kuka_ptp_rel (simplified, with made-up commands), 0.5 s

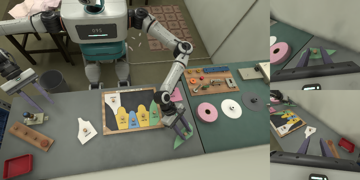R joints 96 83 -81 121 -81 52 -2, 500 -251 158, 59 49 -64, 65 -76 1, 44. L joints 82 45 -87 83 -147 79 86, 683 414 35, 59 52 -62, 66 -75 0, 45. Torso joints 223. Base. Camera 780 89 805, -44 11 -89, 13 99 5

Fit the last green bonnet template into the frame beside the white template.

L: PTP_REL {A1 -0.64, A2 -0.17, A3 -0.18, A4 -0.28, A5 -0.47, A6 -0.46, A7 0.50}
L: GRIP(5.2)
